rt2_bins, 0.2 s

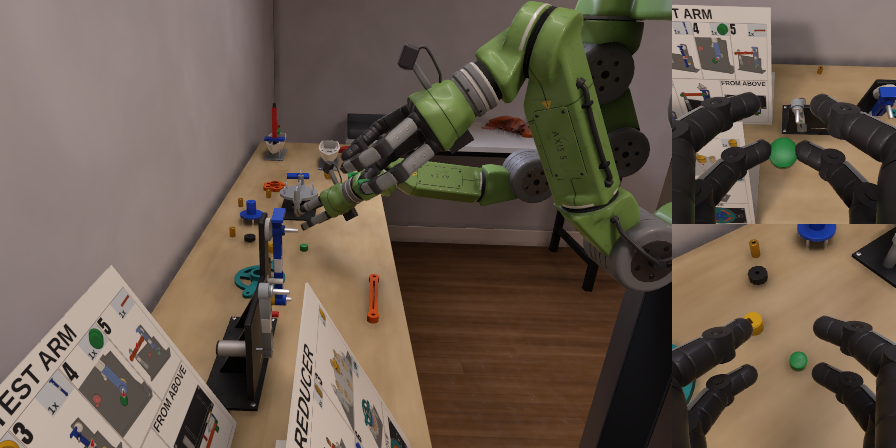R 632 -323 909, 64 -48 -60, -60 -80 0, 40, tips 18 -28 147, 18 28 147, -18 28 146, -18 -28 146. L 539 216 1194, 79 1 -62, 1 -100 0, 33, tips 18 25 147, 18 -24 147, -18 -16 145, -18 16 145. Base. Camera 565 817 1375, 0 -92 -39, -100 -2 3

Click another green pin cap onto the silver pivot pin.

0 137 113 119 131 133 121 175 128 128 128 128 128 128 128 128 128 128 128 128 128 128 128 128 128 128 189 128 128 128 128 128 128 128 128 128 128 128 128 128 128 128
